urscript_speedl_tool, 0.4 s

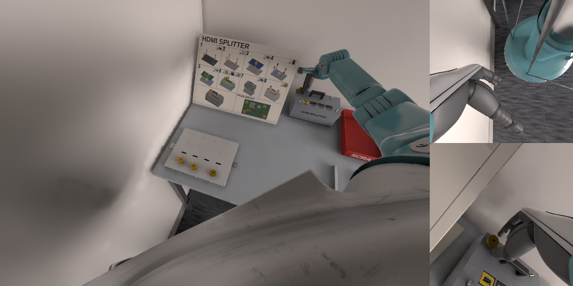R 408 528 634, -1 100 2, 34 -1 94, 16, tips 14 24 124, 15 67 124, 6 44 74. L -208 836 -230, 31 70 -64, 28 -71 -65, 96, tips 15 12 123, 21 -106 124, 4 -106 125. Base. Head -26 57. Camera 1480, 0 84 54, 100 0 0

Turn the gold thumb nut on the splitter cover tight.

speedl(in_tool([0.051, 0.015, 0.002, 0.00, 0.00, 0.00]), a=5) # right
rq_move(210) # right
set_thumb([0.001, 0.002, 0.000]) # right
set_index([0.000, 0.003, 0.000]) # right
set_middle([0.000, 0.000, 0.000]) # right
speedl(in_tool([0.000, 0.000, 0.000, 0.00, 0.00, 0.00]), a=5) # left
rq_move(0) # left
set_thumb([0.000, 0.000, 0.000]) # left
set_index([0.000, 0.000, 0.000]) # left
set_middle([0.000, 0.000, 0.000]) # left
set_base([0.000, 0.000, 0.000])
set_head([0.00, 0.00])
